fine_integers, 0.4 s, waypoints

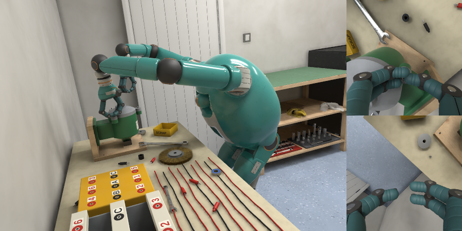R 487 -261 1015, -1 -1 -100, 72 70 -1, 17, tips 0 -18 129, 12 17 130, -12 16 131. L 604 78 985, -6 -11 -99, 86 50 -11, 0, tips 0 9 129, 12 0 127, -12 -12 132. Base. Camera 631 1170 1282, -25 -92 -29, -95 29 -12
48676,-26131,101453,-12189,-28927,139,1702,0,-1761,12929,1151,1664,13040,-1151,1639,13053,60421,7848,98507,15477,27209,-2023,0,0,915,12880,1152,-14,12732,-1151,-1154,13215,0,0,0

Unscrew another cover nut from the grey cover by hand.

48659,-26156,101453,-12189,-28927,136,1723,0,-1804,12990,1152,1690,13053,-1152,1665,13067,60049,7340,98357,1386,31897,-1745,0,0,-185,12280,1152,386,12532,-1151,446,12215,0,-2,-1
